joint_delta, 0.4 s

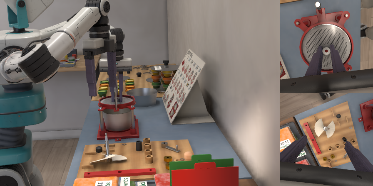R joints 120 75 -86 119 -66 113 -89, 326 -339 268, 0 0 -100, 66 75 0, 110. L joints 109 6 -104 87 -69 81 -26, 426 -29 140, -3 0 -100, -98 22 3, 21. Torso joints 375. Base. Camera 150 -1562 571, 23 94 -26, 97 -25 -4

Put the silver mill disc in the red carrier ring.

L502503496519486485516513 B500500500
